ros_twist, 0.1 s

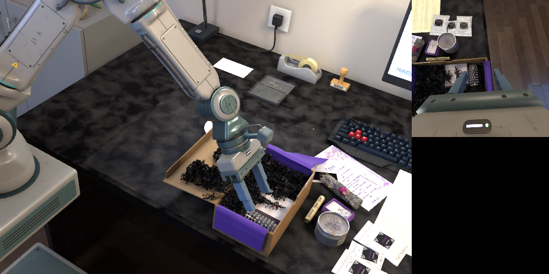R 305 -529 892, -6 -56 -83, -100 1 6, 61. Camera -385 -769 1645, 67 37 -64, 53 -84 7

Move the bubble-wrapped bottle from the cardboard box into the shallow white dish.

twist: {linear: {x: 0.031, y: -0.012, z: -0.082}, angular: {x: 0.00, y: 0.00, z: 0.00}}
gripper: {position: 0.038}
